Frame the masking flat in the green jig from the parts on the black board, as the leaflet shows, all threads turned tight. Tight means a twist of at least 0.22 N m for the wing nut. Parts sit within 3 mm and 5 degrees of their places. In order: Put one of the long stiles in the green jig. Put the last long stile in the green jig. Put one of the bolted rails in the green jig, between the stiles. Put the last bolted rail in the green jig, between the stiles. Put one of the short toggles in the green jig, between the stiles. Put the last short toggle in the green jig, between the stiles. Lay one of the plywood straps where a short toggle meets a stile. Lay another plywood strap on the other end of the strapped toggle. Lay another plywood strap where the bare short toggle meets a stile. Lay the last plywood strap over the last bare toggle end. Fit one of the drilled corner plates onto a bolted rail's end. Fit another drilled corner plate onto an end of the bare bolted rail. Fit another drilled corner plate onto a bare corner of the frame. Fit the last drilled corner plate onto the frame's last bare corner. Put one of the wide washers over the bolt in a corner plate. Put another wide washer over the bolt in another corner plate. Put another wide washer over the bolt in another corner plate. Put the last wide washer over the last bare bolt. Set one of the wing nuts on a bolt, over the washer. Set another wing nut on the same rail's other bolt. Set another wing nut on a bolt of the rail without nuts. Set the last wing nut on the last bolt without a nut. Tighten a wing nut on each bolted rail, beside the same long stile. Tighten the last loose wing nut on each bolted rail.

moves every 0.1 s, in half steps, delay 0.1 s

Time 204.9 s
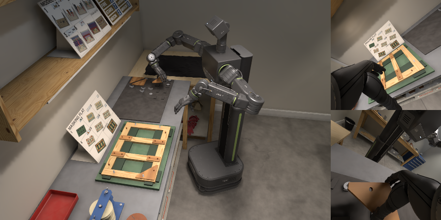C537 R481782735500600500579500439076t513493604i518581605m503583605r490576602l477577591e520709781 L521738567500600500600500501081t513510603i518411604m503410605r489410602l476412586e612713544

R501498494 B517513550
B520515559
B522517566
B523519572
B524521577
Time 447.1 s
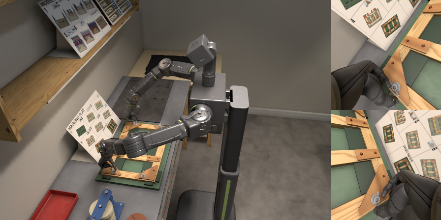C537 R433791609532593516416536460013t512505604i517532594m504529564r492528556l484529550e497702638 L412790504533594488588465468013t513495605i517469594m504471564r493472556l483471551e462699456

R524498478498346500500 L504498476500376502500
R526498483498352500500 L504498481500410502500
R525500487498378500500 L505498489498448502500
R519500492498410500500
R514498497500448500500
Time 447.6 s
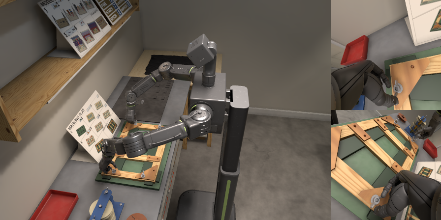C537 R436791606504594534488535407013t512505604i517532594m504529564r492528556l484529550e497707636 L412790500532594512588466533013t513495605i517469594m504471564r493472556l483471551e462698456

L502498500500498500500
R504498500500492500500
hold
hold
hold
R502516500500504500500 L504504502
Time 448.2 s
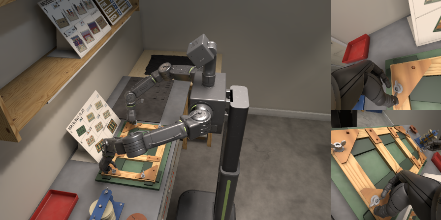C537 R437791606499594534503534406013t512505604i517532594m504529564r492528556l484529550e496709635 L412790500532594512587466535013t513495605i517469594m504471564r493472556l483471551e462698456

R500532500500512500500 L505512506
R494532501500534500500e493516487 L503522506500504500500
R488520503500562500500e495504494 L501528506500512500500
R483506508500594500500e500492504 L499524508500534500500
R481500512500620500500e501484508 L499512512500560500500
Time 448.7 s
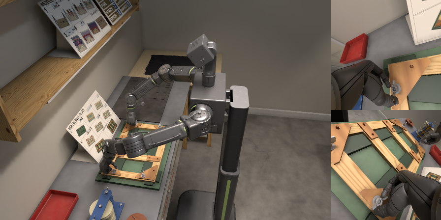C537 R436795606505594534489534407013t512505604i517532594m504529564r492528556l484529550e496711634 L412793501532594512588466533013t513495605i517469594m504471564r493472556l483471551e462700457

R480500518500636502500t501499501 L500504520500594500500
R482500522500642502500t503499501i500499501 L503500526500620500500i500499501e500506504
R486500525500646502500t504499501 L507500529502636500500t498500500e500514504
R493500529500646502500t505500500 L511500529502644502500t497500499i500498501e502518504
R499498530500646502500t505500500 L517500526502646502500t499500500i500498502
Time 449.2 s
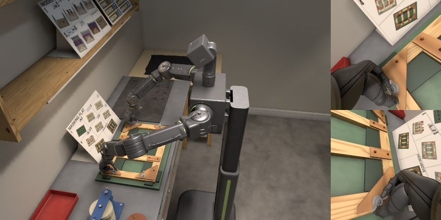C537 R432795609530594518419535453014t512503605i517531594m504529564r492528556l484529550e496706636 L412795504534594490590465474013t513496605i517469594m504471564r493472556l483471551e462702458

R505498530500646502500i500501500 L522500524502646502500i500497503
R511498529500648502500e507504505 L528500519502646502500t501500500i500496503
R515498527500648502500e506512503 L534500515502646500500i500495504
R520498522500648502500e500514498 L535500509500646500500i501495504
R524498518502648502500e497510492 L536500502500648500500i501494504
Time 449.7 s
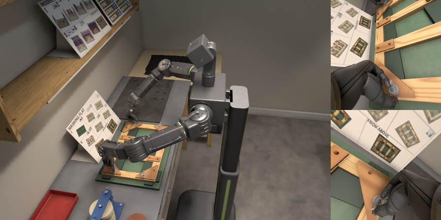C537 R433796614531594483418535545015t515503605i517532594m504529564r492528556l484529550e497703637 L414795508509594466524465409013t513496604i517469593m504471564r493472556l483471551e463708458

R529500513502648500500t497502500e491512487 L538502496500648498500
R531498507502644500500t496503499e490514485 L537500488500648498500i501493504
R528498501502626500500t495504499e490514485 L530500481500646498500i500497501
R524498498502598498500i500500499e493512487 L524498478500642498500i499503497
R512498499500540498500t501502500e493506491 L518498478500626498500i500508494
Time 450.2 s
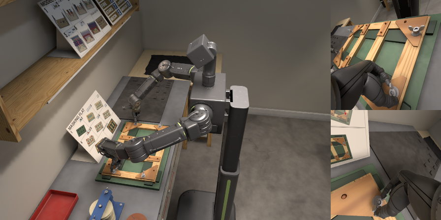C537 R437795616502594466494534594014t510504604i517532594m504529564r492528556l484529550e496705636 L420795507475594476434465433016t513496604i517463597m504471564r493472556l483471551e462711461

R498496500500478498500t506501501 L512498483500598498500i500510493
R486492499500420500500t511502501i500499499 L505498491500538500500t498499501i500509494
R478486496500380500500t513504501e503488508 L500496504500478500500i500508495
R473482491500360500500t512504501i500499500e505482510 L493492513498420500500t496496501i499505497
R472480485500352500500i500500501e503482508 L486486520500380500500t496498500i499502499
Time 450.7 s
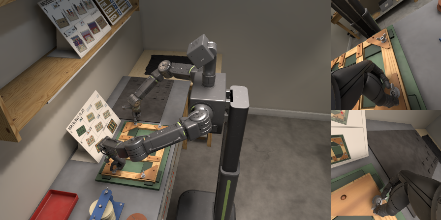C537 R436795616507594466481535592012t515506605i517531593m504529564r492528556l484529550e496704636 L421795505467594492409466476013t513497605i517471592m504471564r493472556l483471551e462711462

R476480480500350502500t502500500e505484508 L482482520500358500500t498499500i500497503e501490488
R481480476500348502500t493496499e505490508 L478482516500350500500t501501500i500494504e502484484
R489484473498348502500t492494499e502498504 L475480513502348500500t503501499e502480480
R495490470498348502500t498496499e502508500 L473480507502348502500e500476480
R501494470498348502500t503498500e500518496 L472484501502348502500e502472480
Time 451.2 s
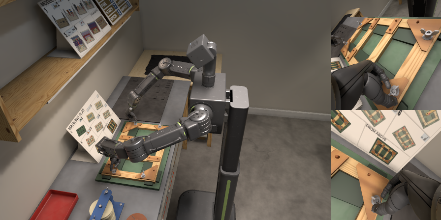C537 R432791612534594490411535528013t516505605i517532594m504529564r492528556l484529550e497701638 L418792508487594467465465413012t511495605i516469593m504471564r493472556l483471551e462709460

R507496469498348502500t504500500e499526492 L473490493502348502500e498470484
R513498473500348500500t503500500e497532490 L475494486502348502500t500501500e497468492
R519498474500346500500e492534485 L478496482502348502500
R526498477498346500500e494532484 L483496476502346502500
R528498483498352500500e492526483 L487498473502346502500
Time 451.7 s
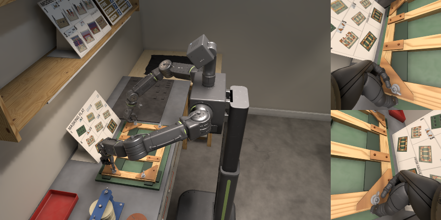C537 R433791608525594525433535435015t519503604i517532594m504529564r492528556l484529550e497705637 L413790507522594473560465428013t512496604i516468594m504471564r493472556l483471551e462702456

R525498487498378500500e490520483 L495498470500346502500
R519498492498410500500e490512485 L499498470500352502500
R512500495498448500500 L504498476500378502500
R508500499 L504498481500410502500
R504498500500492500500 L505498489500448500500
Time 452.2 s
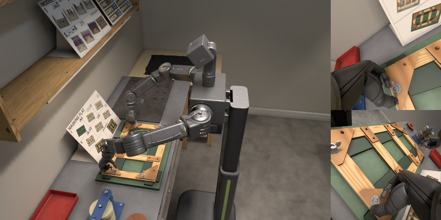C537 R436791606500594534500534406015t520503604i517532594m504529564r492528556l484529550e496709635 L412790502534594506593465514014t512496604i516468594m504471564r493472557l483471551e462698457

hold
hold
hold
hold
Rt497501500
Rt494501500
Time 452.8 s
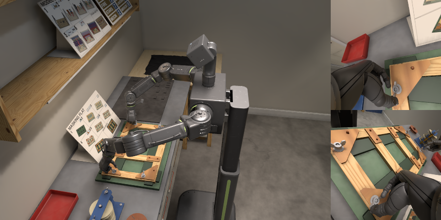C537 R436791606499594534503534406015t520503604i517532594m504529564r492528556l484529550e496709635 L412790501532594513587465535014t512496604i516468594m504471564r493472557l483471551e462698457

Rt494501500
Rt495501500
hold
hold
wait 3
R498500500500524500500
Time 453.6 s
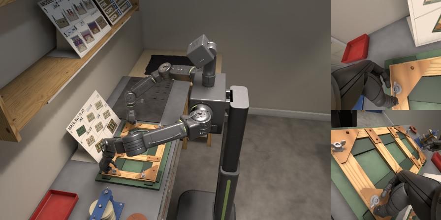C537 R436791606499594534503534406013t513505604i517532594m504529564r492528556l484529550e496709635 L412790501532594513587465535014t512496604i516468594m504471564r493472557l483471551e462698457

R492502503500550500500
R484502506500588500500
R481500510500618500500e503486508
R480498516500638500500e499476508
R480496520500646502500
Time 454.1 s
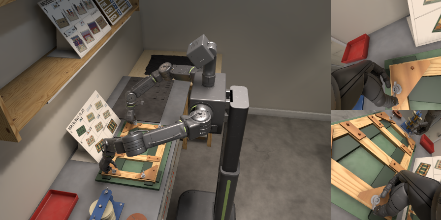C537 R435791607513594532466535413013t512505604i517532594m504529564r492528556l484529550e497708636 L412790501532594513587465535014t512496604i516468594m504471564r493472557l483471551e462698457

R484496524500648502500
R490498525500650502500
R497498528500650502500
R503498528500650502500e498482500
R509498527500650502500e498486498
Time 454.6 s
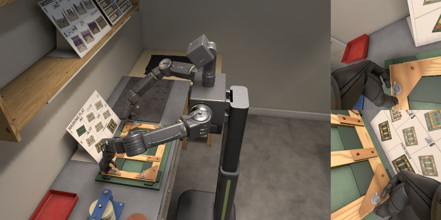C537 R432791611535594506408535485013t512505604i517532594m504529564r492528556l484529550e497702638 L412790501532594513587465535014t512496604i516468594m504471564r493472557l483471551e462698457

R513498527500652502500e491492493
R519498524500652502500e495498494
R524498520502648502500e489504489
R523498514502626500500
R521498508502600500500
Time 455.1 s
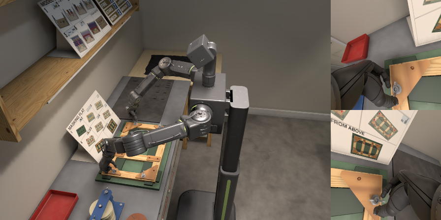C537 R434791615521594473441535573013t512505604i517532594m504529564r492528556l484529550e497700638 L412790501532594513587465535014t512496604i516468594m504471564r493472557l483471551e462698457

R514498503500564500500
hold
hold
hold
hold
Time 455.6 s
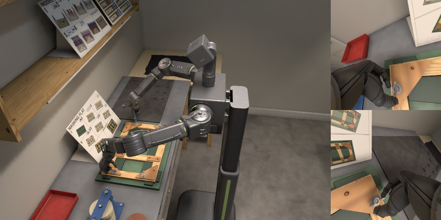C537 R436791616507594466480534592013t512505604i517532594m504529564r492528556l484529550e496701638 L412790501532594513587465535014t512496604i516468594m504471564r493472557l483471551e462698457

hold
R504516500500504500500 L504518502498504500500
R506532499500510500500 L502534504498512500500
R510532499500530500500 L501532510500534500500e503540506
R512518499500550500500 L497518514500560502500
R516506498500564500500e491510487 L500506520500594502500
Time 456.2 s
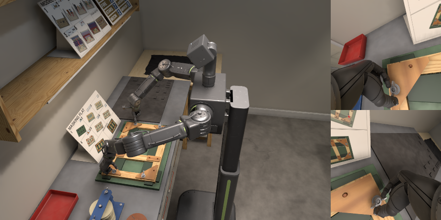C537 R437795616505594466485535593013t512505604i517532594m504529564r492528556l484529550e496704636 L412794502533594510589465529014t512496604i516468594m504471564r493472557l483471551e461701458

R516500498500560500500t501500500 L504502524500620502500i501498501
R506498499500520500500t503500500 L507500529500636500500i501497503
R496498500500470500500t504500500i500501500 L513500529502644500500i501496504
R484494502500418500500t506499501 L519500528502646500500i501494505
R478488498500380500500t506501501e503484506 L522500524502646502500i500493505e503530508
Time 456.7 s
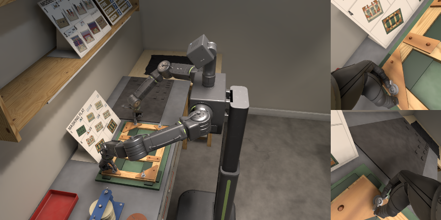C537 R438796615497594465508535593014t512504604i517532594m504529564r492528556l484529550e495705635 L412795505531594483583465457013t513496604i517469593m504471564r493472557l483471551e462704457

R473482493502360500500t505502501e503480508 L528502519502646502500i500492505e501530514
R475480486500352500500t500501500e503480508 L532502515502646500500e502530518
R478480482500348502500t497500499e505486508 L535502511502646500500i500491505e500528520
R484480478500348502500t495499499e505492506 L537502504502646498500e498524524
R489484475500348502500i500499500e502500504 L538502498500648498500i501491506e497520526
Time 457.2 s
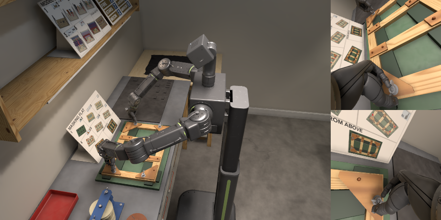C537 R433793614527594477430535563013t516505605i517532594m504529564r492528556l484529550e496701637 L415795508501594465506465406013t512496604i517468594m504471564r493472557l483471551e463710459

R495488472498348502500e502510500 L537502492500648498500e495512527
R501492470498348502500e500520496 L535502484500646498500i501493505e494502525
R507496469498348502500e499528494 L526496479500642500500i500503498e490496523
R513498471498348502500e499532490 L518496478500626498500t500499500i499509494e494496519
R518500474498348500500e497534486 L512498483500598498500t497497500i499511492e495498515
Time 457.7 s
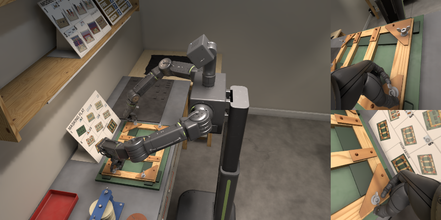C537 R432791610533594512412535468013t513505604i517531594m504529564r492528556l484529550e497703638 L420795507471594481423465447019t514497604i518460599m504471564r493472557l483471551e462711462

R524498478498346500500e494532484 L505498493498540498500t495495500i499511492
R528500483498352500500e492528483 L501496506498480500500t492494501i500511492
R525498487498378500500e490520483 L492488517498420500500t491492501i500510492
R520498494498410500500 L486484521500380500500t491490501i500510492
R512500499500448500500 L478480522500358500500t493493500i499510492
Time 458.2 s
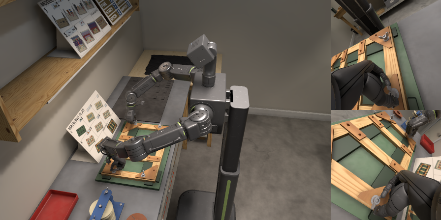C537 R436791606507594534482535408013t513505604i517531594m504529564r492528556l484529550e496708636 L421795506468594488413466465016t511496605i517465596m504471564r493472557l483471551e462711462

R506500501500474500500 L474480521500350500500
L469478513500346500500
L469478507502346500500t510497501i500500501e500478480
L472484499502348500500t513501501i501495505e502472480
L473488493502348502500t508501501e500468484
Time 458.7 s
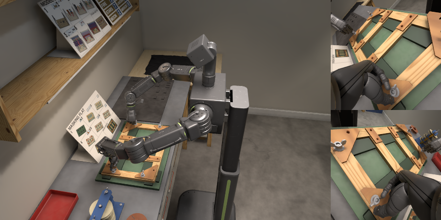C537 R436791606499594534504534406013t513505604i517531594m504529564r492528556l484529550e496709635 L417792509494594465485465408006t506490605i516473589m504471564r493472557l483471551e463709459

L477492486502348502500t501501500i500498501e499468488
L480496482502348502500t497500500e495472494
L484496478502348502500e496470498
L487498473502346502500
L493498471500346502500
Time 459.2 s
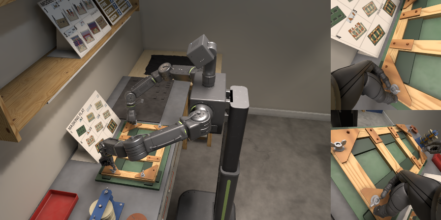C537 R437791606499594534504534406013t513505604i517531594m504529564r492528556l484529550e496709635 L413790506527594478574465442010t512492606i517468594m504471564r493472557l483471551e462702456

L499498470500352502500
L504498476500378502500e497500506
L506498481500410502500e497498506
L505498489498448500500
L504498496
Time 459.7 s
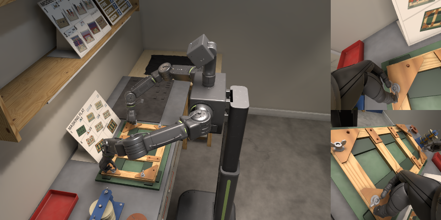C537 R437791606499594534504534406013t513505604i517531594m504529564r492528556l484529550e496709635 L412790502533594510591466525010t512492606i517468594m504471564r493472557l483471551e462700455

hold
L502500500500498500500
hold
L504498500
hold
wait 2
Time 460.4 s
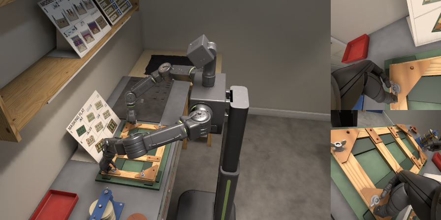C537 R436791606499594534504534406013t513505604i517531594m504529564r492528556l484529550e496709635 L412790501532594512587466535010t512492606i517468594m504471564r493472557l483471551e462700456

Lt500504498
hold
hold
hold
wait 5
R502516498500504500500 L502518500500504500500
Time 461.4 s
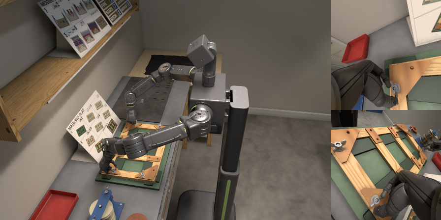C537 R436791606499594534504534406013t513505604i517531594m504529564r492528556l484529550e496709635 L412790501532594512587466535014t512496604i517468594m504471564r493472557l483471551e462700456

R500532498500512500500 L500534502500510500500
R494532499500534500500 L499532508500534500500
R488520501500562500500 L497520512500560500500t501498501
R482508506500594500500e500492504 L500516522500596500500t502494501i500496504e501512508
R477502512500620500500e501480510 L501512528500622500500t504490501i501492507e501510510
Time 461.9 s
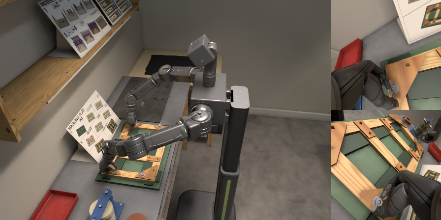C537 R436795606507594534483535408014t511503604i517531594m504529564r492528556l484529550e496712634 L412794502534594506592465516016t511500604i516472590m504471564r493472557l483471551e462702457

R478500518500638502500t504502501i500501500e501472512 L507510529500638500500t505486501i501489508e501514508
R480498522500644502500t506503501i500502500e501470510 L513508529500644502500t503492500i500489508e503522506
R486498525500646502500t507503501e499468508 L521508526500646502500t499502499e505530506
R491498527498646502500t507503501i500502501e496470504 L524508524502646502500t498506499e505536508
R497500528498646502500t506502500i500501501e496474502 L528508519502648500500t496508499e503536514
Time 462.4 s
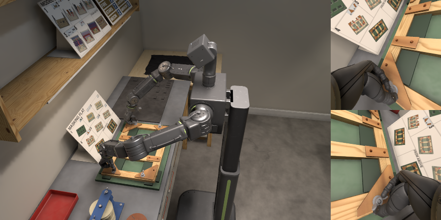C537 R432796609532594515415535461014t513505605i517533593m504529564r492528556l484529550e496706636 L413794507524594475566465434005t515490605i516474589m504471564r493472557l483471551e462705458

R503500528500648502500t504500500i500500501e498480500 L531506513502648500500t498505500
R509498527500648502500t502498500i500498500e496488498 L535506507502648500500t499502500
R515498525502648502500t500498500e493494495 L536506500502648500500i501490508
R518498522502648502500t498498499e493498493 L536506494500648500500
R524498518502648500500t497498499i500498498e491504489 L535506488500648500500
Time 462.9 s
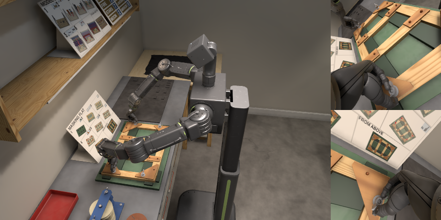C537 R433796614528594479423535553015t513503605i517532595m504529564r492528556l484529550e496702636 L417794509491594467477465409011t513496604i516474588m504471564r493472557l483471551e463710460

R529498513502646500500t498498499e491506487 L532506483500648498500
R531498507502644498500t501500500i500498498 L530506479500644498500
R530496501502626498500t504503500i500499498 L524506479500628498500
R524496498502598498500t504506501 L518504482500598498500t500499500
R512496497502540498500t504507501i500501500 L513504493500540498500t504500500i500490508
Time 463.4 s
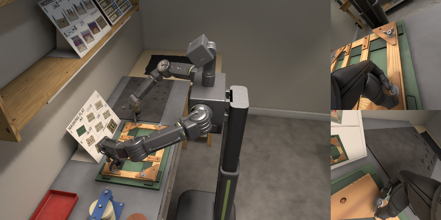C537 R437796616499594465501535594014t510503604i517531593m504529564r492528556l484529550e495703635 L420794506467594489412465468011t514497604i517475588m504471564r493472557l483471551e462711463

R498496498502480498500 L506502503500480498500
R486492499500420500500e498490502 L501498514500422498500t504499500e500502500
R478486498500380500500t503498500i500500501e503482508 L494492521500382500500t498499500e499498494
R475482494500360500500t504496499i500500501e505480510 L488486521500358500500t493499500e499492488
R477478488500352500500t504494499e503484508 L482482520500350500500t491499500i501490509
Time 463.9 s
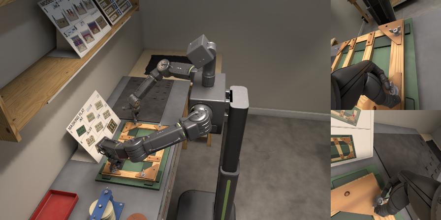C537 R435795615511594467471535589012t513506605i517532593m504529564r492528556l484529550e495702635 L420794507473594479425466443013t517496604i517470592m504471564r493472557l483471551e462711462

R480480482500348500500t501498500e503488506 L475478513500346500500i501496503
R483480476500348502500t498500500 L470480505500346500500t497499500i500501500
R487486471500348502500t498502500 L470484499502346502500i500503498
R493490471498348502500t498502500 L471490493502346502500i499503497
R501494468498348502500 L475494486502348502500i500502498e501468486
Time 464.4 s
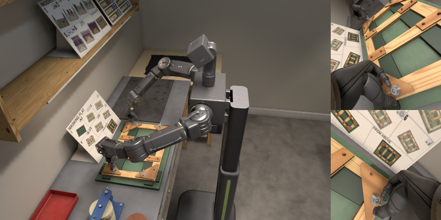C537 R432791612534594494408535518014t513504604i517532594m504529564r492528556l484529550e496700637 L415791508506594465515465408013t509495604i517467595m504471564r493472557l483471551e463708458

R507496469498348502500 L478496482502348502500
R513498471498348502500 L484496478502348502500
R519500474498346500500e492534485 L489498473500348502500
R526500477498346500500 L495498470500346502500
R528498483498352500500 L499498470500352502500e497486506
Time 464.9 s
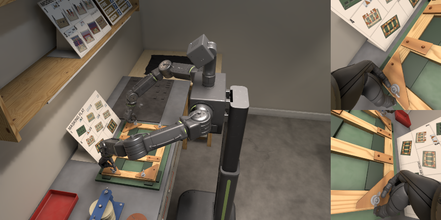C537 R433791607522594527440535428014t512504604i517532594m504529564r492528556l484529550e497705637 L412790505533594488588465469013t509495604i517468594m504471564r493472557l483471551e462701456

R525498487498378500500 L503498474500376502500
R519498492498410500500 L504498481500410502500
R512498497500448500500 L505498489498448502500
hold
L504498500500492500500
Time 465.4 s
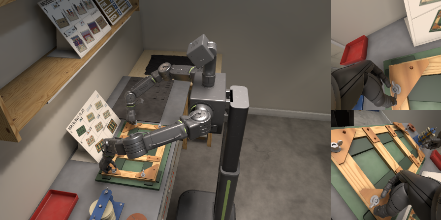C537 R436791606500594534501534406013t512505604i517532594m504529564r492528556l484529550e496708635 L412790501532594512588466533013t509495604i517468594m504471564r493472557l483471551e462700456

R502500500500498500500
hold
hold
R504498500
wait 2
R502498500
Lt502501500
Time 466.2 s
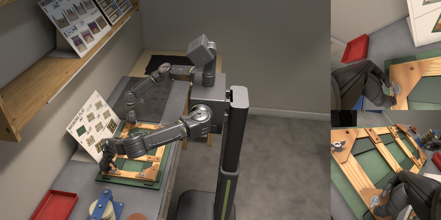C537 R436791606499594534503534406013t512505604i517532594m504529564r492528556l484529550e496709635 L412790502532594513587466535013t509495604i517468594m504471564r493472557l483471551e462700456

Lt503501500
Lt503501500
hold
Lt501500500
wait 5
L500500504498522500500
L499500510498550500500
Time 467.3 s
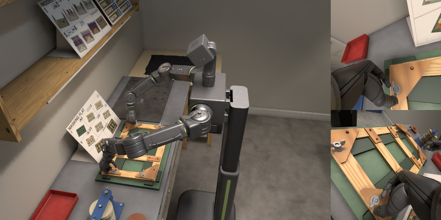C537 R436791606499594534503534406013t512505604i517532594m504529564r492528556l484529550e496709635 L412790502532594513587466535013t512495604i517468594m504471564r493472557l483471551e462700456

L500500518500588500500e498502504
L500498524500616500500e498504504
L503498528500634500500e500508504
L509498527500644502500e500518504
L515498527502646502500e500528504
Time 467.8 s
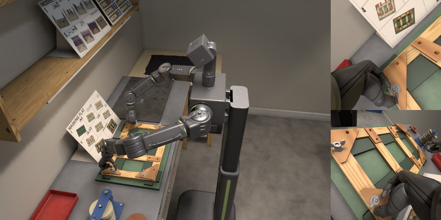C537 R436791606499594534503534406013t512505604i517532594m504529564r492528556l484529550e496709635 L412791505533594489589465472013t512495604i517468594m504471564r493472557l483471551e462700456

L520498522502648502500e501532506
L524498520502648500500e503534510
L528498515502648500500e501534514
L531498509502648500500e500530518
L532500503502648500500e496526522
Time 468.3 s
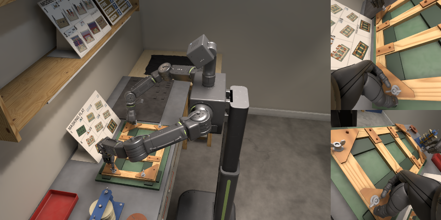C537 R436791606499594534503534406013t512505604i517532594m504529564r492528556l484529550e496709635 L415791508508594466521465409013t512495604i517468594m504471564r493472557l483471551e463705457

L532498497502648500500
L531498491500644500500
L525498489500624500500
L519498488500600500500
L511500491500562498500
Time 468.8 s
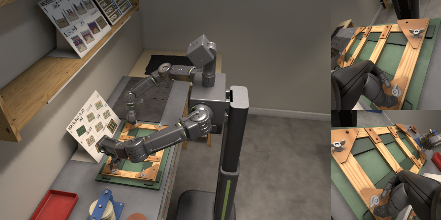C537 R436791606499594534503534406013t512505604i517532594m504529564r492528556l484529550e496709635 L420790508476594476436466431013t512495604i517468594m504471564r493472557l483471551e462709459

L508498495
hold
L504498498498504500500
hold
hold
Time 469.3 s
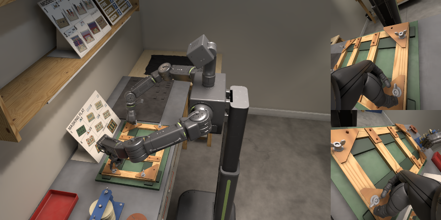C537 R436791606499594534503534406013t512505604i517532594m504529564r492528556l484529550e496709635 L420790507472594481423466446013t512495604i517468594m504471564r493472557l483471551e462710460

R502516500500504500500 L502516500500504500500e499506514
R500532500500512500500 L504532498500510500500e500514520
R496532500500534500500 L505532493500532500500e498516522
R490520503500560502500 L509520489500556500500e500510516
R483508508500594502500i500501501 L509506487500572500500e499502512
